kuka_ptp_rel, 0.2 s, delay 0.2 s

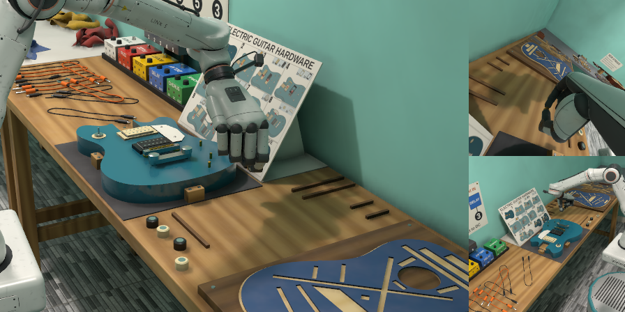R joints -13 24 93 -70 93 90, 633 -23 882, 2 -8 -100, 0 -100 8, 0, tips 25 52 155, 26 80 157, 9 63 94, -14 59 84, -31 58 76. Torso joints 381. Base. Camera 3 -1236 1520, 40 82 -41, 90 -43 2

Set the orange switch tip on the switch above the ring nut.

PTP_REL {A1 -5.29, A2 -0.98, A3 1.06, A4 0.66, A5 4.70, A6 2.60}
